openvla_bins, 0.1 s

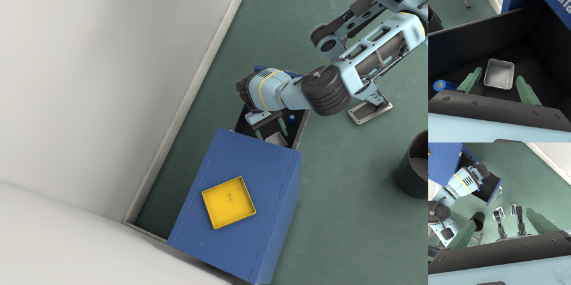R 139 -435 772, 22 39 90, -36 -82 44, 110. L 209 -15 1136, 45 81 38, -87 49 -1, 74. Camera 1562, -22 -39 -90

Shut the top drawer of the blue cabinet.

128 128 128 128 128 128 255 125 123 115 128 128 128 173
